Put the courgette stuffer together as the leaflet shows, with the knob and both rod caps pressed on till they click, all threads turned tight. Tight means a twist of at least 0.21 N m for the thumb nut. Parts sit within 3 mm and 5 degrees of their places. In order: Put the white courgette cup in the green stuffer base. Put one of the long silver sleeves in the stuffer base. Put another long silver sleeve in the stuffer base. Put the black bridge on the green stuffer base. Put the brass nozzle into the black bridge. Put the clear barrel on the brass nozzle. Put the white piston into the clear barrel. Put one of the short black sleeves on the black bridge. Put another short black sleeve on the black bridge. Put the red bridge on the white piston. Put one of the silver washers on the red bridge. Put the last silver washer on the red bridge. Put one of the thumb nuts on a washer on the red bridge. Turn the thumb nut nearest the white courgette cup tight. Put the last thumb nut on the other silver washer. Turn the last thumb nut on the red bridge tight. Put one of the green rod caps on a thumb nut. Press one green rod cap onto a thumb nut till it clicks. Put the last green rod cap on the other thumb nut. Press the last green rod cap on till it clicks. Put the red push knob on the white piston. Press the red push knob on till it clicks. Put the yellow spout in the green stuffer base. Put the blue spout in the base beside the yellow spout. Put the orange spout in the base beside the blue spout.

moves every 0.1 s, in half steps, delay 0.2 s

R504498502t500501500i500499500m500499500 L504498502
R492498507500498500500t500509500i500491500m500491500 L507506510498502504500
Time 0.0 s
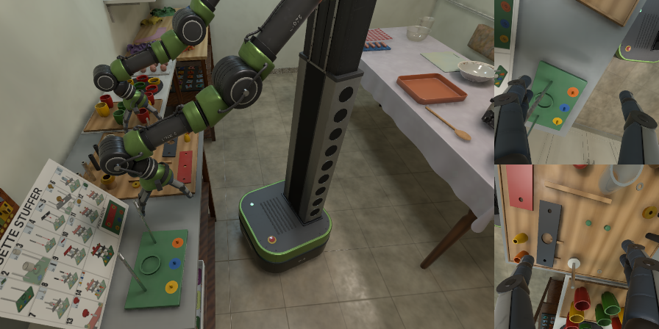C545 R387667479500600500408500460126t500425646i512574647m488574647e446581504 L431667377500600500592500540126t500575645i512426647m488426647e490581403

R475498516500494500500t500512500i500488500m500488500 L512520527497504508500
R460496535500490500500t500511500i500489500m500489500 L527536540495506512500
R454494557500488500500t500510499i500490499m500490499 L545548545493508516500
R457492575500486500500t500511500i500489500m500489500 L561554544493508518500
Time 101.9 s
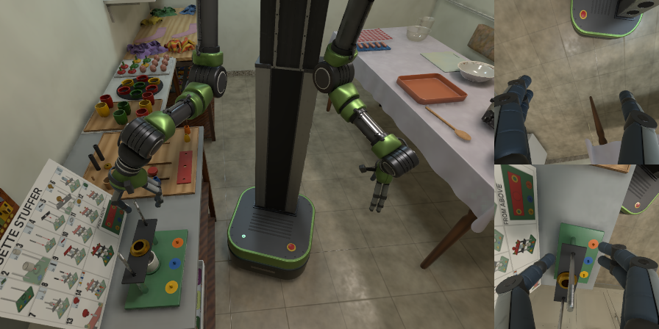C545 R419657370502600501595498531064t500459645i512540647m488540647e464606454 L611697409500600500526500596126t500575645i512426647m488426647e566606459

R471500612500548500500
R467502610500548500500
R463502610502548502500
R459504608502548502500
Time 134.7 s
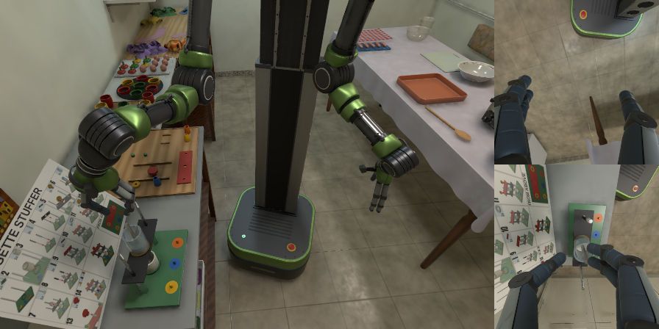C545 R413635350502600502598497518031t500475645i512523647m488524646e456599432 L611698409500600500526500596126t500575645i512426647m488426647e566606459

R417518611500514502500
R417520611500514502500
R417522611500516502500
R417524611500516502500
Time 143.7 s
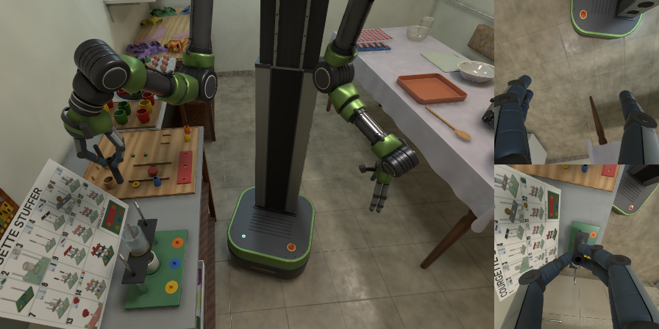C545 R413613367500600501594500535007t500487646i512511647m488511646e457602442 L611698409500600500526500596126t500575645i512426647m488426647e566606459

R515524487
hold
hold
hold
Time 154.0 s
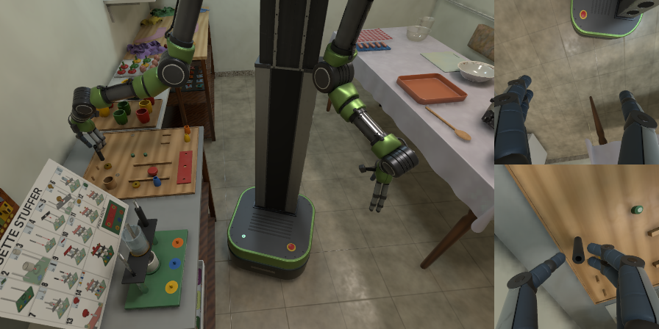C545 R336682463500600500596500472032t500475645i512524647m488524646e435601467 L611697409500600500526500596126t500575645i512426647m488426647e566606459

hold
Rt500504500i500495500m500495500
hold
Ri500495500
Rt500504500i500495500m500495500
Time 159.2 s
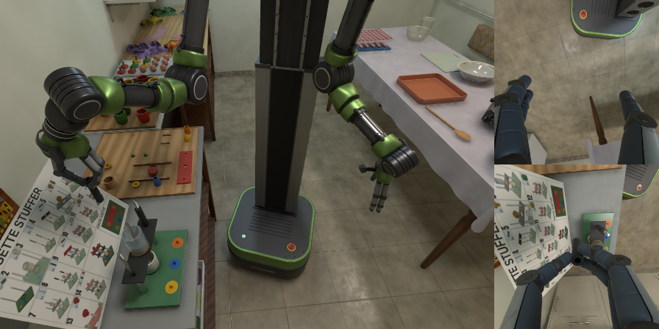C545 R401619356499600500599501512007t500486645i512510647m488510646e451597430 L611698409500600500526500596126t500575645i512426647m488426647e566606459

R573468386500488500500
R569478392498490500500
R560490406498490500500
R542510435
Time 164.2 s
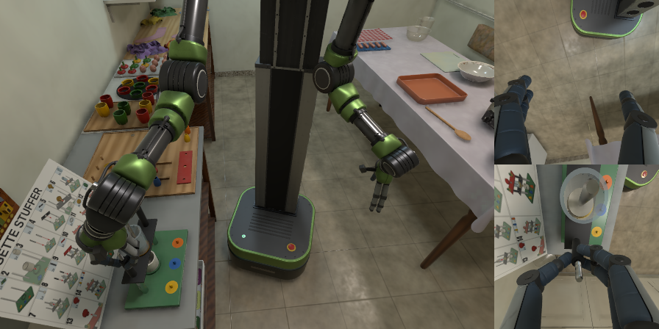C545 R420654323502600502597497523006t500487644i512509646m488510646e456584410 L611698409500600500526500596126t500575645i512426647m488426647e566606459

Rt500496500i500504500m500504500
Rt500494500i500509500m500507500
Rt500496500i500507500
Rt500499500
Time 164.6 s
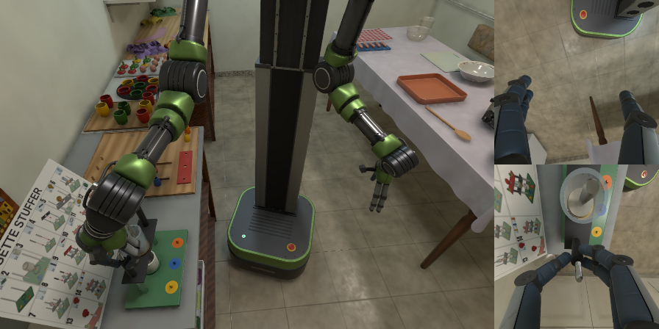C545 R420654323502600502597497523014t500482645i512513646m488514646e456584410 L611698409500600500526500596126t500575645i512426647m488426647e566606459

Rt500500501
Rm500501501
hold
hold
hold
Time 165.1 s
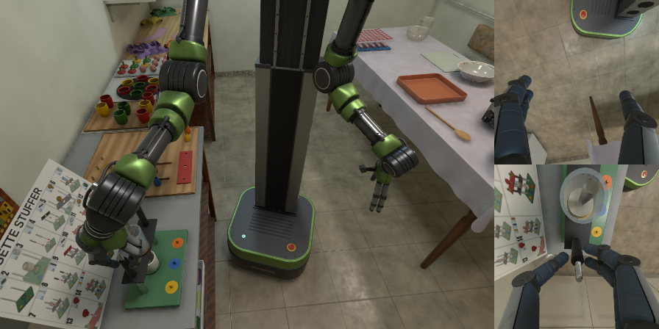C545 R420654323502600502597497523023t500479646i512519646m488519647e456584410 L611698409500600500526500596126t500575645i512426647m488426647e566606459

R500480502
R500460502
R500436502
R500424504
R500428504
R500440502
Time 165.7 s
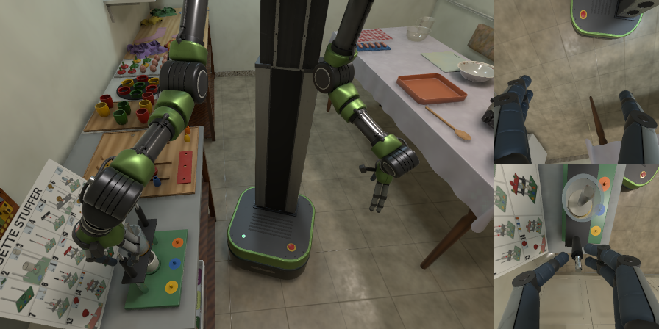C545 R420649323502600502597497523023t500479646i512519646m488519647e456585411 L611698409500600500526500596126t500575645i512426647m488426647e566606459

R500462502
hold
hold
hold
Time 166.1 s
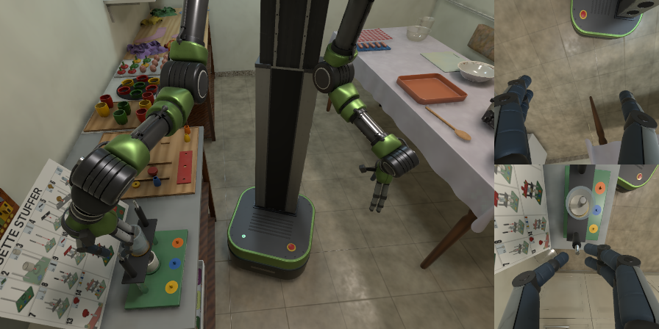C545 R420639323502600502597497523023t500479646i512519646m488519647e456585411 L611698409500600500526500596126t500575645i512426647m488426647e566606459

R502496502
hold
Rt500497501i500503501m500503501
Rt500484504i500516504m500516504
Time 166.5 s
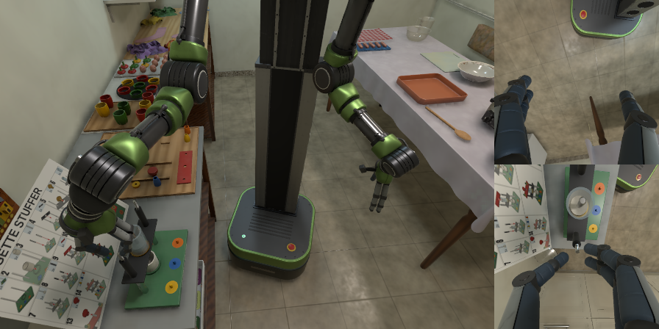C545 R420638323502600502597497523023t500479646i512519646m488519647e456585411 L611698409500600500526500596126t500575645i512426647m488426647e566606459

Rt500465505i500535505m500535504
Rt500457501i500545501m500547500
Rt500461496i500539497m500540496
Ri500524495
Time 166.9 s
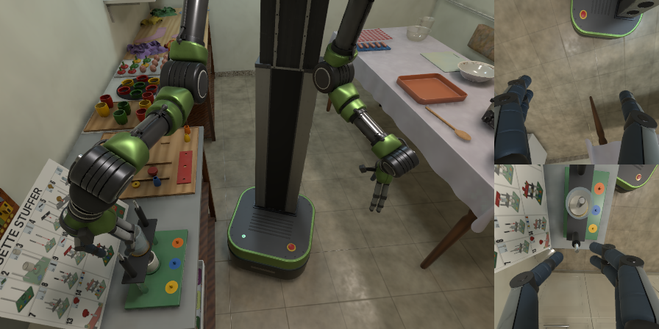C545 R421638323502600502597497523052t500464650i512534651m488534651e456585411 L611698409500600500526500596126t500575645i512426647m488426647e566606459

hold
Rt500496498
Ri500502499
R497502512t500507499i500493499m500492499
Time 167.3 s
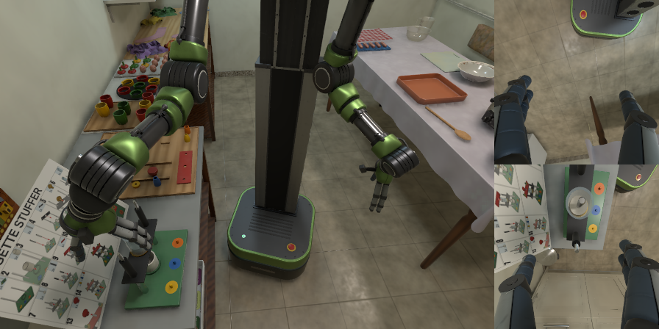C545 R421638323502600502597497523126t500427646i512572648m488573648e456585411 L611698409500600500526500596126t500575645i512426647m488426647e566606459

R496510530t500512500i500489500m500489500
R490522557500502500500t500512500i500489500m500490500
R486532585500504502500t500511500i500489500m500490500
R483540607498506502500t500511499i500490499m500490499
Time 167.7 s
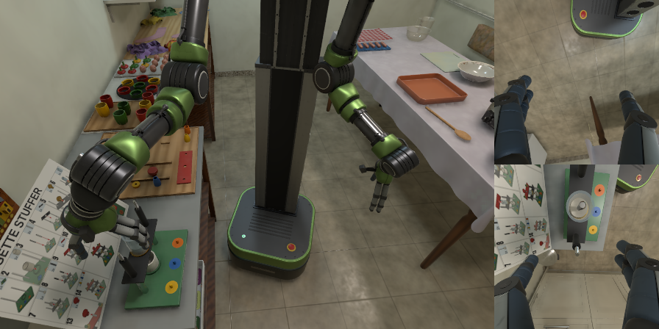C545 R420639326502600502597497523113t500434646i512565647m488564647e456586412 L611698409500600500526500596126t500575645i512426647m488426647e566606459

R482546623t500511499i500490499m500490499
R480548627500506500500t500512500i500489500m500490500
R482548621500506500500t500513495i500488497m500488498
R483540605t500513491i500487493m500488494
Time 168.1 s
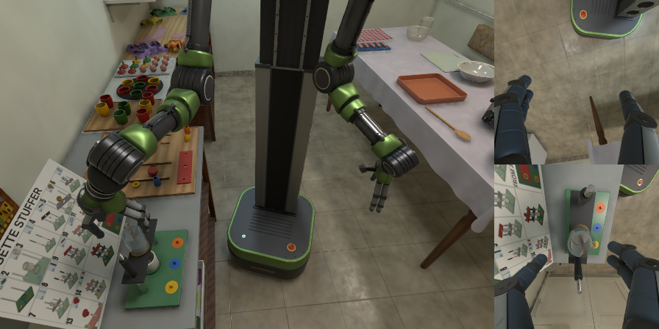C545 R417645342502600501598498521088t500448645i512552646m488553647e457596426 L611698409500600500526500596126t500575645i512426647m488426647e566606459

R489532581500504502500i500487487m500488489
R492520556t500505493i500495493m500495493
R496512532t500503494i500497493m500496493
Rt500502499i500500501m500499500
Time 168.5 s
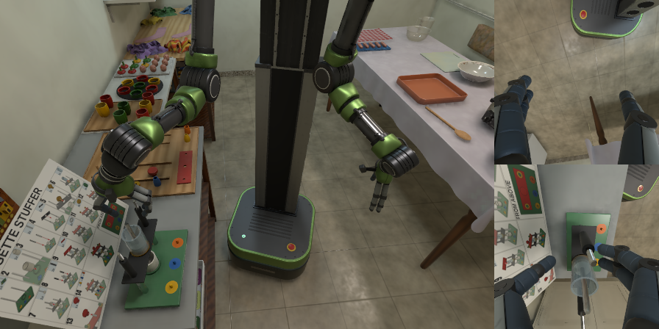C545 R415652359501600501598499518057t500462637i512536637m488537639e460603442 L611697409500600500526500596126t500575645i512426647m488426647e566606459

Rt500507498i500495499m500495499
Rt500502500i500498500m500498500
Rt500506497i500495498m500495498
Rt500509496i500493497m500493497
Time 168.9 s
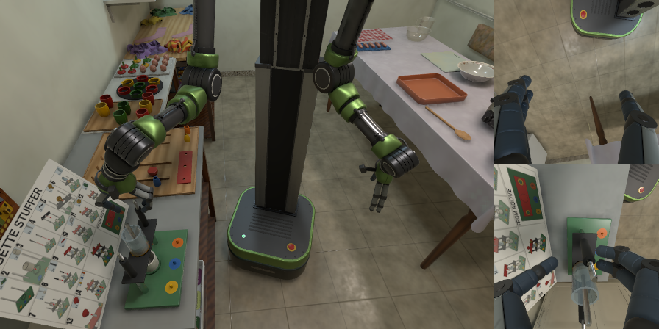C545 R414653361501600501598499517050t500467634i512533635m488534636e460604445 L611698409500600500526500596126t500575645i512426647m488426647e566606459

B493501500
Rt500494501i500504500m500503499 B480503500
Rm500506499 B465505500
Rt500491502 B454507499
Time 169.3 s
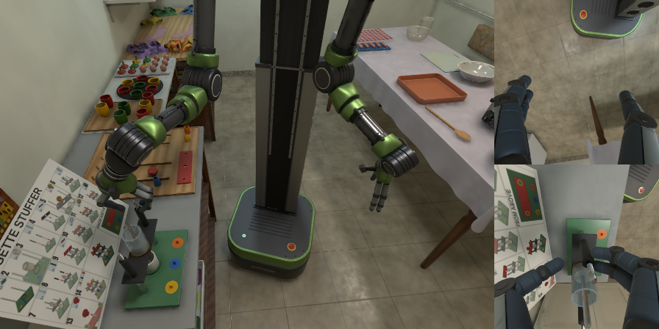C545 R415654362501600501598499517036t500475630i512527632m488529634e461604446 L612698410500600500526500596126t500575645i512426647m488426647e566606460

Ri500503500m500503499 B446508499
B441508499
Rm500499500 B440508500
B444508500
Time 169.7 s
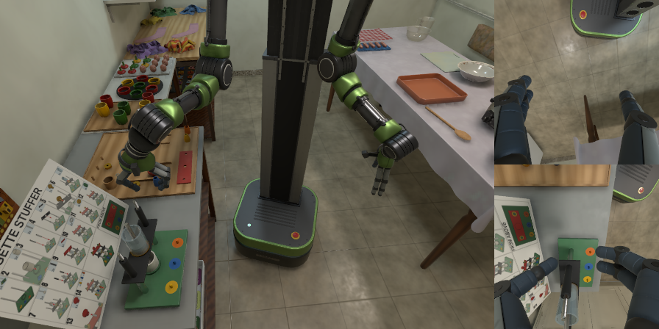C545 R423653383501600501599499517052t500465632i512534634m488535633e469604464 L620697431500600500527500596126t500575645i512426647m488426647e573606477

B451507499
B461506499
B474504500
B488502500
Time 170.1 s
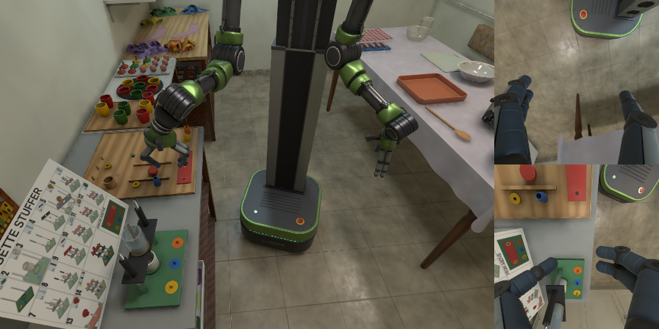C545 R433653405501600500599499517051t500465632i512534633m488534633e478604486 L630697452500600500527500596126t500575645i512426647m488426647e584606500

hold
hold
hold
hold
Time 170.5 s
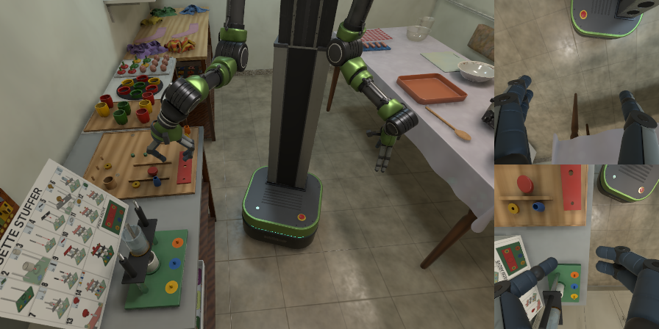C545 R435653409501600500599499517051t500465632i512534633m488534633e481604493 L632697456500600500527500596126t500575645i512426647m488426647e587606506

hold
R500506524 B500500500
R496524538
R490548561500502500500 L500500498
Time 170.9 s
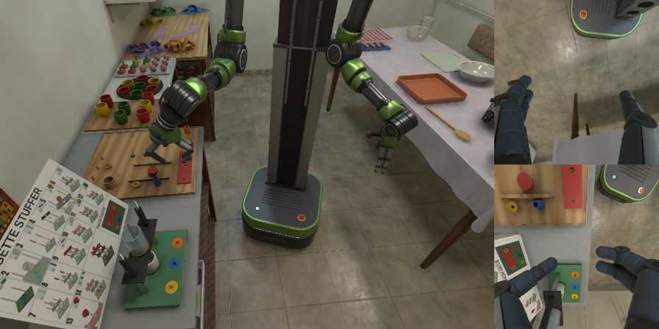C545 R435653410501600501599499517051t500465632i512534633m488534633e481604493 L632697456500600500527500596126t500575645i512426647m488426647e586606506

R487564581500504500500
R488576599498506502500
R487584611
R487588615498504502500
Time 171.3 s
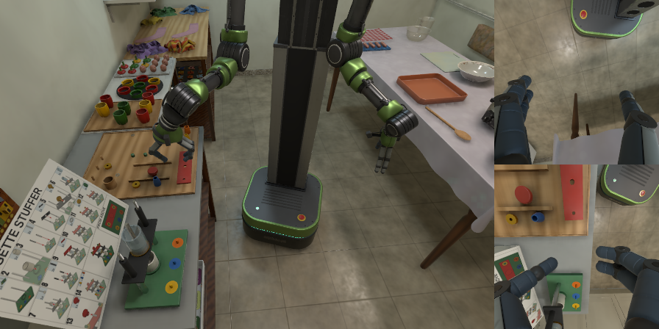C545 R433661418501600501599499516051t500465632i512534633m488534633e483606499 L632698456500600500527500596126t500575645i512426647m488426647e587606506

R487592611498504502500
R488592599500504502500
R491590584500504502500
R494578558
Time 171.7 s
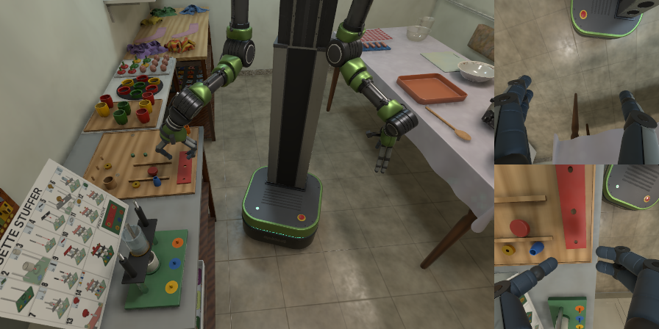C545 R431675437500600499599500513051t500465632i512534633m488534633e488608513 L632697456500600500527500596126t500575645i512426647m488426647e586606506

R496564534
R499540516500502500500
R499520508
hold
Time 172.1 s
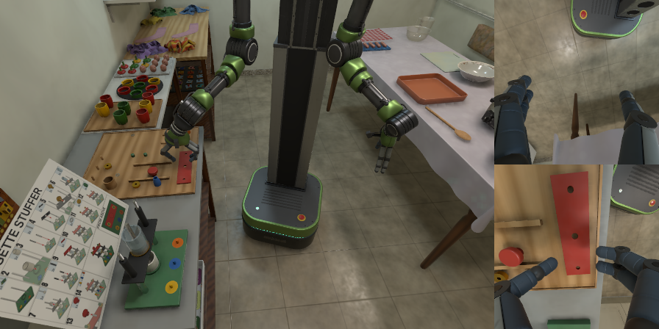C545 R429688445500600500599500512051t500465632i512534633m488534633e490608518 L632698456500600500527500596126t500575645i512426647m488426647e587606506

hold
hold
R500514500
R500528498
R500542498
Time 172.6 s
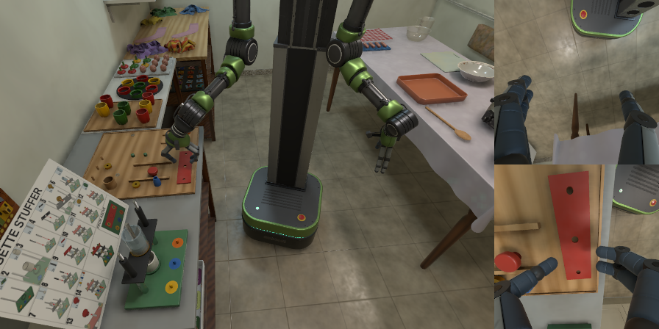C545 R429690446500600500599500511051t500465632i512534633m488534633e490608518 L632698456500600500527500596126t500575645i512426647m488426647e587606506

R500546498
R500542498
R500534500
R502526502
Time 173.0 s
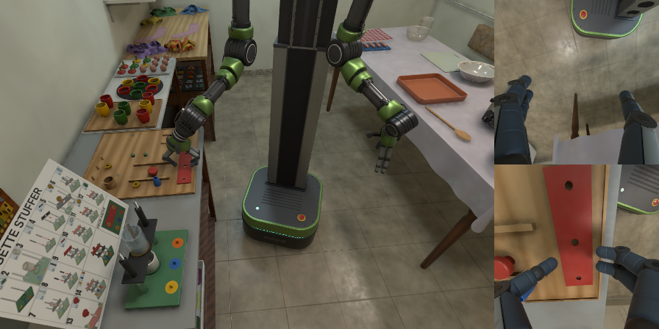C545 R429695445500600500599500511051t500465632i512534633m488534633e489608516 L632698456500600500527500596126t500575645i512426647m488426647e587606506

R500518502
R500512502
hold
hold
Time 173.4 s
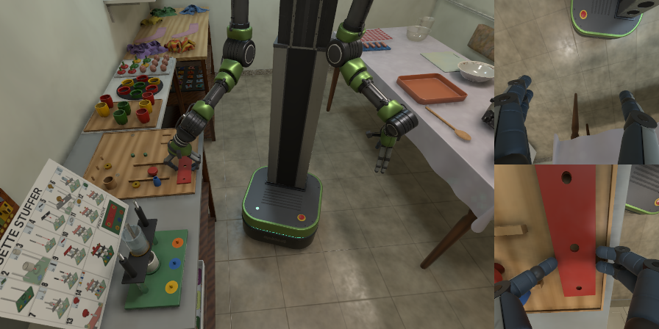C545 R429700445500600500599500511052t500465632i512534633m488534633e488608514 L632698456500600500527500596126t500575645i512426647m488426647e587606506

R502504502
hold
hold
Rt500504498i500497499m500497499
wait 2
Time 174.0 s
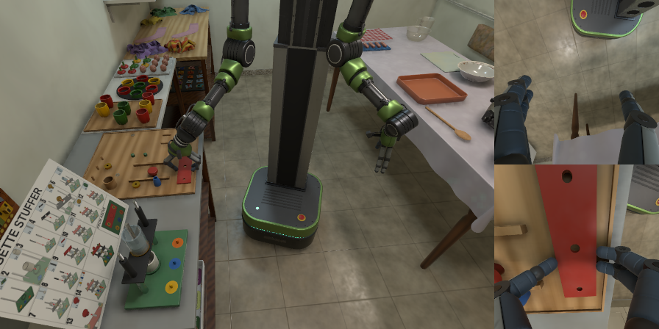C545 R429701445500600500599500511050t500466631i512533632m488533632e488608514 L632698456500600500527500596126t500575645i512426647m488426647e587606506

Rt500504499i500497499m500497499
R500500502
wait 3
R502498502
hold
R502498502
hold
R500498502t500503499i500497499
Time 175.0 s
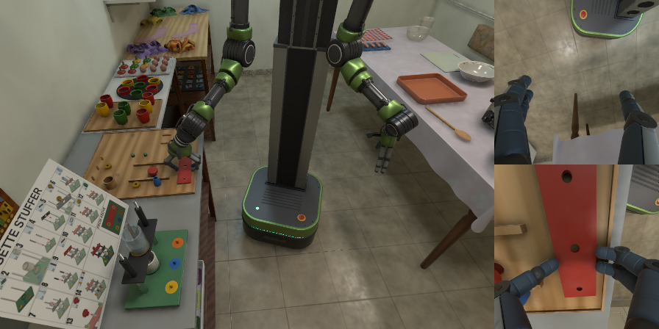C545 R429701445500600500599500511047t500468630i512532632m488532632e488608514 L632698456500600500527500596126t500575645i512426647m488426647e587606506

Rt500504498i500496498m500496498
R500498502
R500498502t500503499i500496499m500496499
Rt500504499i500496499m500496499
Ri500495499m500495499
Rt500506498
hold
Rt500507497i500494498m500494498
hold
R500494502t500509497i500493498m500493498
R500478502
R502456498
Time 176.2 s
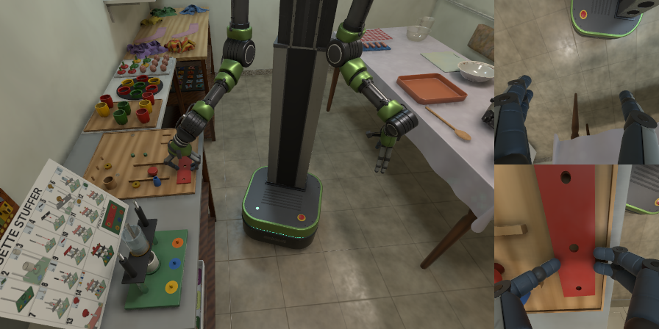C545 R429700445500600500599500511043t500470629i512530631m488530631e488608514 L632698456500600500527500596126t500575645i512426647m488426647e587606506

R505430480500502500500t500510496i500492497m500492497
R509410458
R512400435500502500500t500511495i500491497m500491497
R517398417500502500500
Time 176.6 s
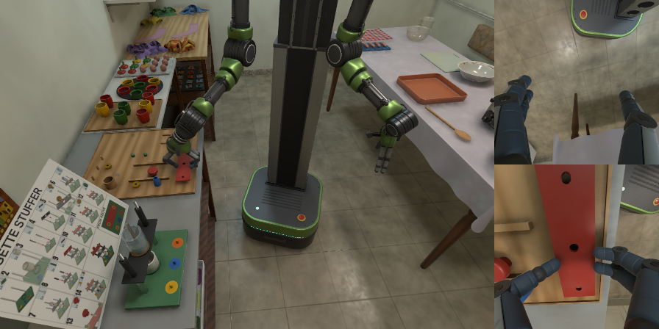C545 R429695444500600500599500511043t500470629i512530631m488530631e489608515 L632698456500600500527500596126t500575645i512426647m488426647e587606506

R518398405t500513494i500490496m500490496
R519400399500502500500
R519402395500504498500
R521404395t500514494i500489496m500489496
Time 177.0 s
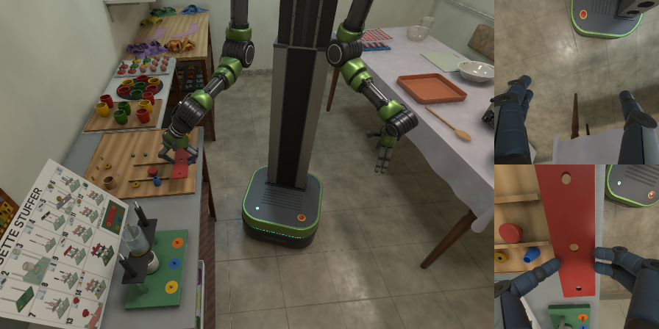C545 R431679432499600500600501510043t500470629i512530631m488530631e487608511 L632698456500600500527500596126t500575645i512426647m488426647e587606506

R521404393
R521406393500502500500t500515493i500488495m500488496
R521406391
R521408391500504500500t500517492i500487495m500487495
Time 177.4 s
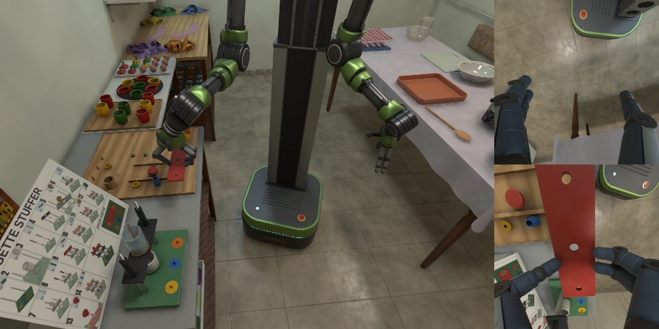C545 R434664415500600500600500508043t500470629i512530631m488530631e483605497 L632698456500600500527500596126t500575645i512426647m488426647e587606506

R521408391
R521410393t500518491i500486494m500486495
R519414399498502500500
R518422409498502500500
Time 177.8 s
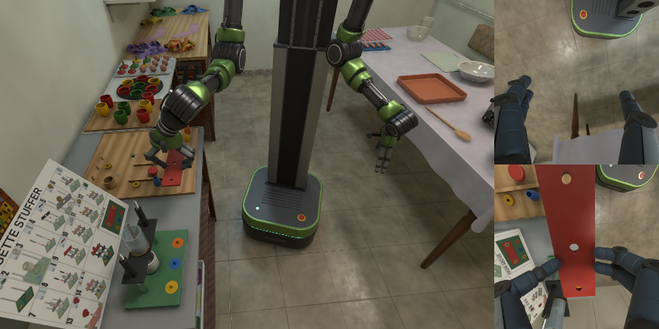C545 R438649397500600500600500506043t500470629i512530631m488530631e480600481 L632698456500600500527500596126t500575645i512426647m488426647e586606506

R515436427t500519490i500485494m500485494
R511452447
R506470468t500520489i500484493m500484494
hold
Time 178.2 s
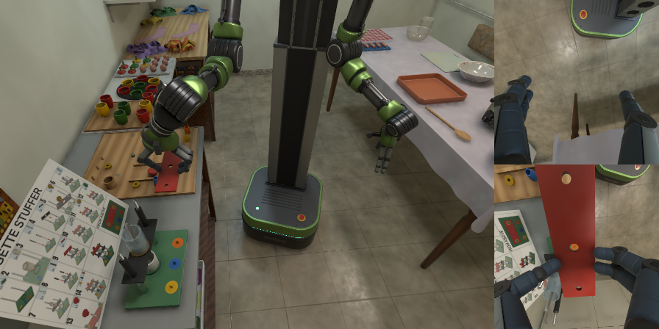C545 R440636381500600499600500505043t500470629i512530631m488530631e478591466 L632698456500600500527500596126t500575645i512426647m488426647e586606506

hold
Rt500522488i500482492m500483493
hold
Rm500482493
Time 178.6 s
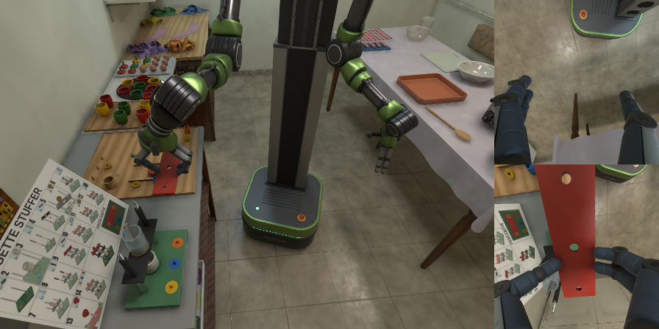C545 R441633377500600499600500505043t500470629i512530631m488530631e478588462 L632698456500600500527500596126t500575645i512426647m488426647e586606506

Rt500523487i500481492m500481492 B503499500
B511497501
B522494501
Rt500524486i500480491m500480492 B533492502
B542490502
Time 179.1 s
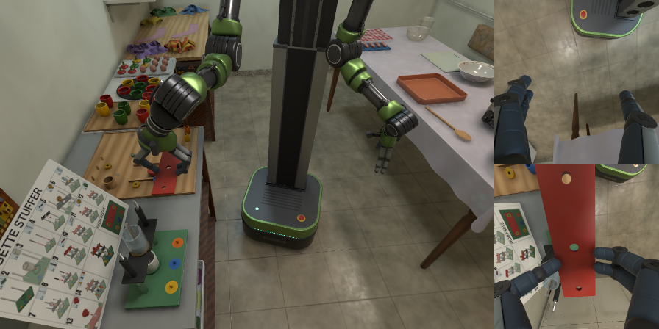C545 R441632376500600499600500505043t500470629i512530631m488530631e477588460 L631698455500600500527500596126t500575645i512426647m488426647e585606505

Rt500525485i500479490m500479491 B548488503
R496502496502502500500 B550487503
Rt500526484i500478490 B548487503
B544489502
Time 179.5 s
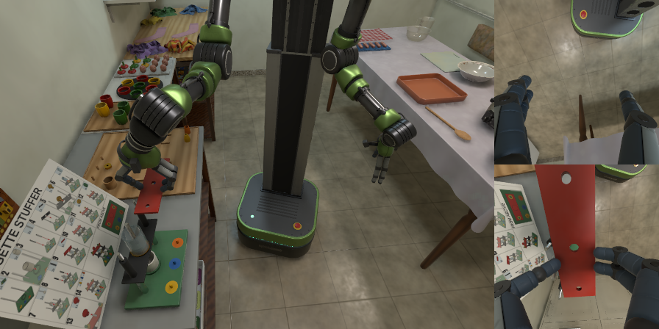C545 R433633359500600499600500506043t500470629i512530631m488530631e469588444 L623698439500600500526500597126t500575645i512426647m488426647e577606489

Rt500527483i500478489m500478490 B537491502
B527493501
B516495501
Rt500528481i500476488m500477489
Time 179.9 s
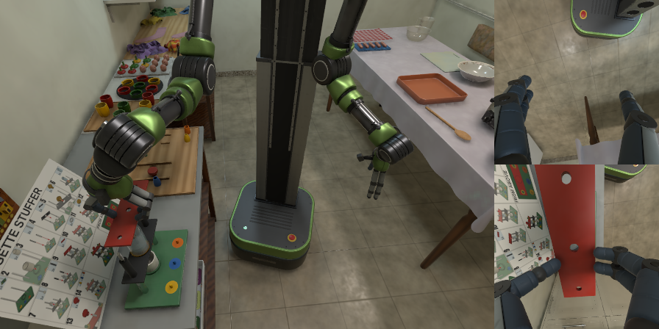C545 R423633340500600500600500506043t500470629i512530631m488530631e459588426 L613698422500600500525500597126t500575645i512426647m488426647e567606472

hold
hold
hold
hold
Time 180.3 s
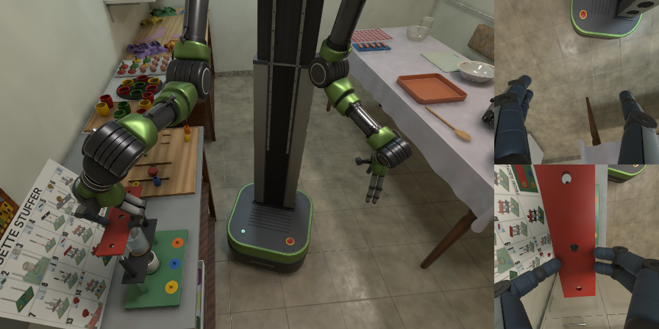C545 R421633337500600500600500506043t500470629i512530631m488530631e457588423 L611698419500600500525500597126t500575645i512426647m488426647e564606469

hold
hold
hold
hold
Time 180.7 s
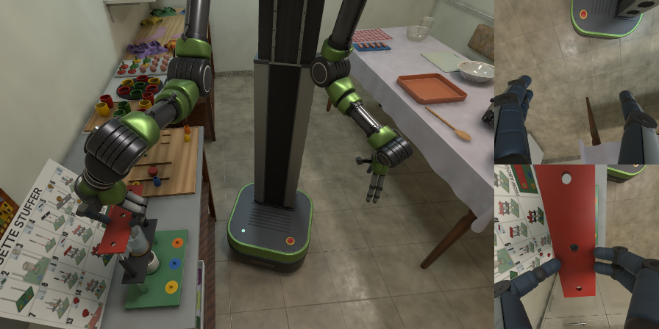C545 R422633337500600500600500506043t500470629i512530631m488530631e457588422 L611698419500600500525500597126t500575645i512426647m488426647e565606469

hold
hold
hold
hold
